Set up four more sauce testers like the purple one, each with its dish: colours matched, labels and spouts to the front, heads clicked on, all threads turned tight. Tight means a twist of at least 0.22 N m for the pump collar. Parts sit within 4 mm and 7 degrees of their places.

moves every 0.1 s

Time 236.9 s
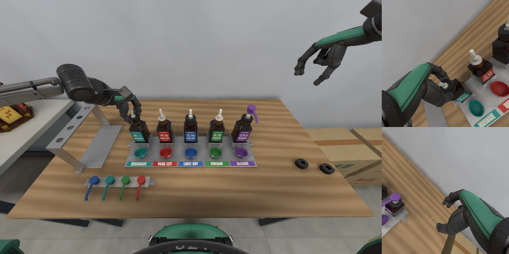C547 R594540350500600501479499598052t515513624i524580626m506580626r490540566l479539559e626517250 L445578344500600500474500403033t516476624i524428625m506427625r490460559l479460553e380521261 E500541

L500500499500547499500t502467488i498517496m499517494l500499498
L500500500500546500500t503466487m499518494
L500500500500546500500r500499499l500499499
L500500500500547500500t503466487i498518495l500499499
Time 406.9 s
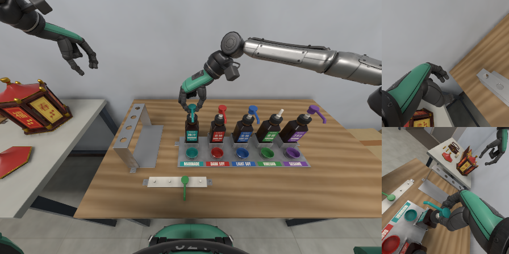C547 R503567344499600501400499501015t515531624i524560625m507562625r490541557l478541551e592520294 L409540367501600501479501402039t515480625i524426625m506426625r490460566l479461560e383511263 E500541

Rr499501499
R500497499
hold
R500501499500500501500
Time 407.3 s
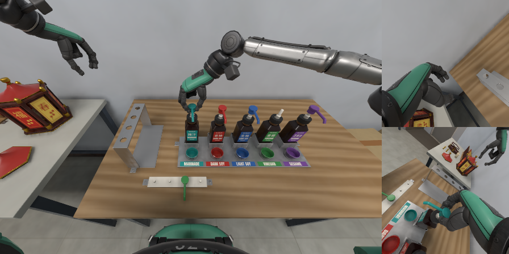C547 R503567344499600501400499502015t516532624i524560625m507562625r490542556l478542551e592520294 L409540367501600501479501402039t515480625i524426625m506426625r490460566l479461560e383511263 E500541

R501505499501500505500
R501506499502500506500
hold
R501500499
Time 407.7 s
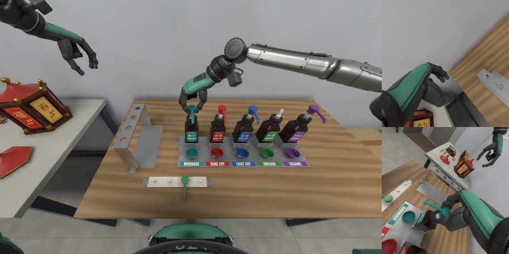C547 R502569344493600502400493501015t515532624i524560625m507562625r490542556l478542551e594522293 L409540367501600501479501402039t515480625i524426625m506426625r490460566l479461560e383511263 E500541

hold
hold
hold
hold
R500500500500504500500
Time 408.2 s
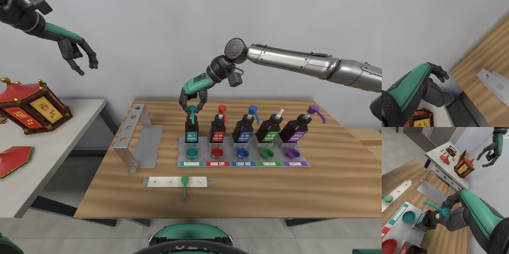C546 R503569344493600502400493501015t516532624i524560625m507562625r490542556l478542551e595522293 L409540367501600501479501402039t515480625i524426625m506426625r490460566l479461560e383511263 E500541

R500500499500508500500
R500500499500507500500
R500500499500504500500
hold
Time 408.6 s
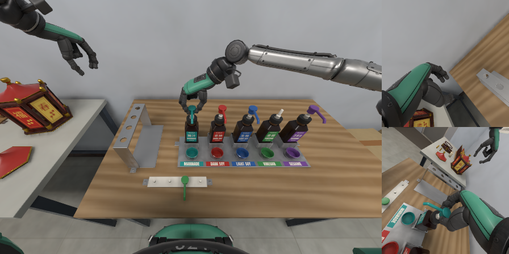C546 R503569344494600503401493510015t515532624i524560625m507563625r490542556l478542551e596521292 L409540367501600501479501402039t515480625i524426625m506426625r490460566l479461560e383511263 E500541

hold
R500501500t502517494i498492497m499490495r500501500
Rt501506498i499497499m499496498
Rt500499500i500501500m500501500r500499500
Rt500499500i500501500r500499500
Rt500499500i500502500m501502500
Rt500498500i500502500m500502500
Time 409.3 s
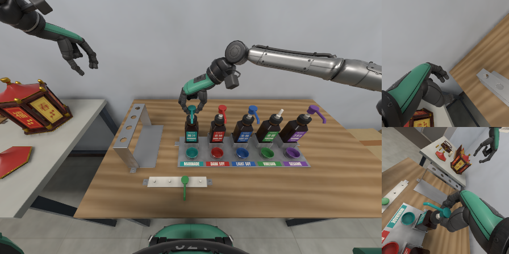C546 R502569344494600503401493510019t514530624i524562625m507565626r490541556l478541551e596521292 L409540367501600501479501402039t515480625i524426625m506426625r490460566l479461560e383511263 E500541

Rt501494500i500507500m500505500r500500501l500499501
Rt501490501i500511500m499509500r500498503l501497503
Rt501492501r500499505l501498505
Rm500504500
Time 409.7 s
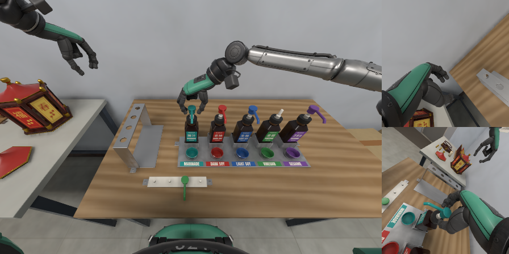C546 R502569344494600503401493510037t515521624i524572625m506573626r490540559l479539554e596521292 L409540367501600501479501402039t515480625i524426625m506426625r490460566l479461560e383511263 E500541

Rr500500503
Rr500500502l500500502
R501498500r500500502
R501490500m499500500r500500502l500500502
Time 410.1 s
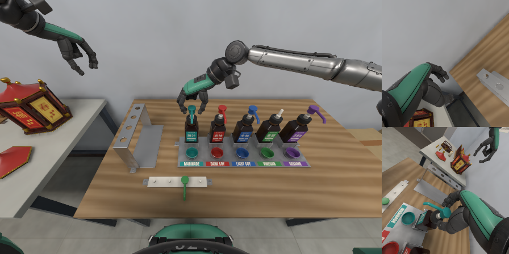C547 R503569344494600503401493510040t515520625i524574625m507574626r490540563l478539557e596521292 L409540367501600501479501402039t515480625i524426625m506426625r490460566l479461560e383511263 E500541

R500480499r500500502
R499466494r500500502l501500502e499482498
R497460486500499499500r500500502
R495472470499498499500
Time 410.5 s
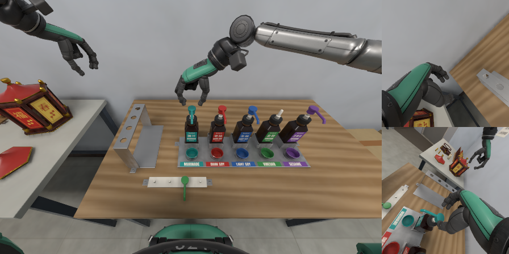C546 R502556340494600503401494509040t515520625i524574625m506574626r490540566l479539559e596516291 L409540367501600501479501402039t515480625i524426625m506426625r490460566l479461560e383511263 E500541

R492494454499497498500
R492512447499497498500e513496490
R492522448499497498500e510499492
R492531451499497498500e509502494
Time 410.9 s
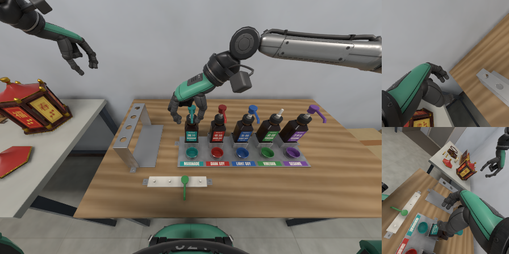C547 R499561319497600502400497505040t515520625i524574625m506574626r490540566l479539559e601513287 L409540367501600501479501402039t515480625i524426625m506426625r490460566l479461560e383511263 E500541

R492535455499497499500e505504497
R494541461499497499500
R495546466499498499500
R496551473499499499500
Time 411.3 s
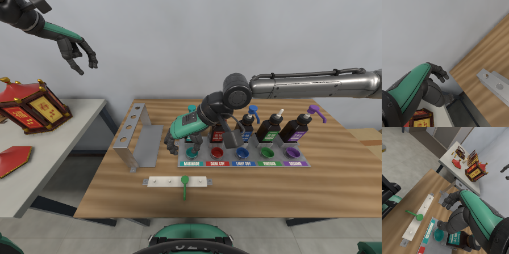C547 R496579304499600501400499502040t515520625i524574625m506574626r490540566l479539559e602516287 L409540367501600501479501402039t515480625i524426625m506426625r490460566l479461560e383511264 E500541

R497553479499499499500e492515508
R498553485e492517508
R498550490500499500500e492519508
R499540495e494518506
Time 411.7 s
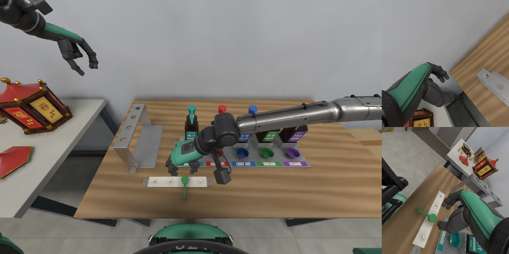C547 R495600298500600500400500501040t515520625i524574625m506574626r490540566l479539559e599524290 L409540367501600501479501402039t515480625i524426625m506426625r490460566l479461560e383511264 E500541

R500528498e496513504
R500514500
R500506500
R500501500
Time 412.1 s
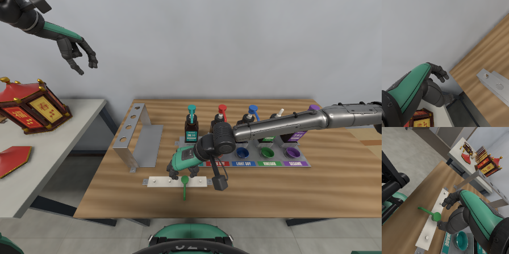C547 R495606298500600500400500501040t515520625i524574625m506574626r490540566l479539559e598527291 L409540367501600501479501402039t515480625i524426625m506426625r490460566l479461560e383511263 E500541

hold
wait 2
R501506500
R502513500501499500500
R502521499
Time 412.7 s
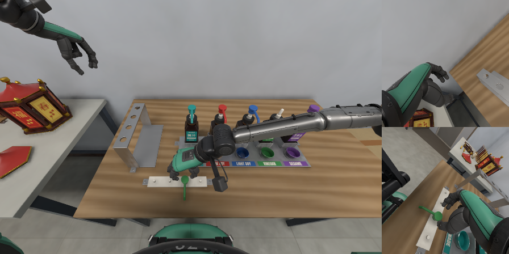C547 R496608298500600500400500501040t515520625i524574625m506574626r490540566l479539559e597529291 L409540367501600501479501402039t515480625i524426625m506426625r490460566l479461560e383511263 E500541

R501525499501499500500
R500523499
R500517500
R500509500
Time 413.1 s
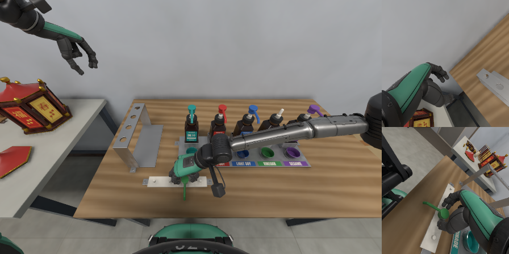C547 R496617298500600501400500500040t515520625i524574625m506574626r490540566l479539559e596534292 L409540367501600501479501402039t515480625i524426625m506426625r490460566l479461560e383511263 E500541

R500504500
hold
hold
hold
Rt500506500i500495500m500494500
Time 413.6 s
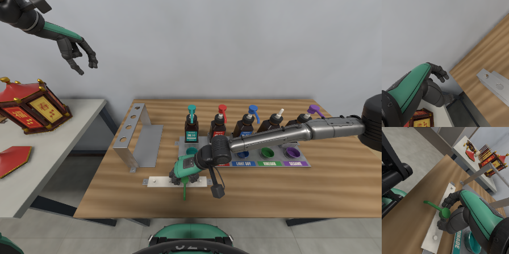C547 R496618298500600501400500500039t515520625i524574625m506574626r490540566l479539559e596535292 L409540367501600501479501402039t515480625i524426625m506426625r490460566l479461560e383511263 E500541

Rt500512500i500489500m500488500
Rt500512500i500488500m500488500
Rt500504499i500498500m500498499
Rt501512496i499495498m500495497r500500498l500500498
